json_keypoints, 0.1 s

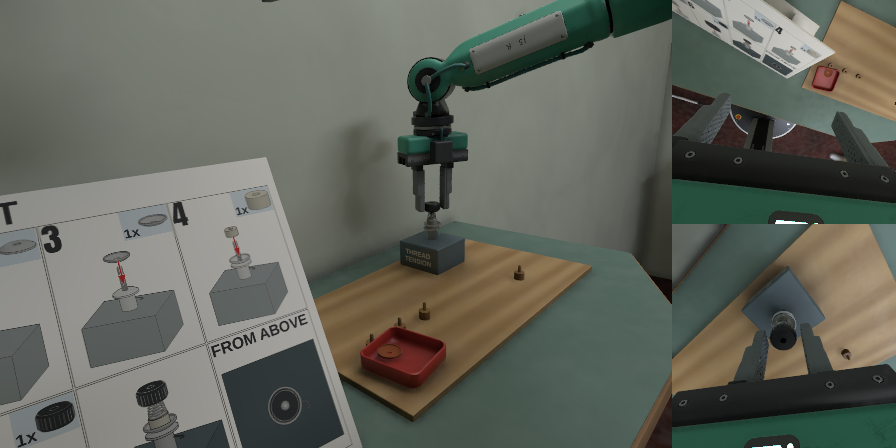R 603 -522 924, 1 0 -100, -64 -77 -1, 36. L 558 -57 1216, 0 0 -100, 0 -100 0, 110. Base. Camera 268 191 1126, 59 -76 -28, -80 -60 -7
{"right": {"points": [601.7, -521.8, 1044.2, 620.5, -500.3, 924.4, 584.7, -542.9, 924.0]}, "left": {"points": [558.4, -57.1, 1336.2, 558.2, -121.8, 1216.1, 558.0, 8.2, 1216.3]}, "base": [0.0, 0.0, 0.000]}

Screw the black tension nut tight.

{"right": {"points": [601.8, -520.6, 1043.7, 610.4, -494.3, 923.7, 596.0, -548.0, 923.8]}, "left": {"points": [558.3, -57.1, 1336.2, 558.0, -121.8, 1216.0, 557.8, 8.2, 1216.4]}, "base": [0.0, -0.1, 0.000]}
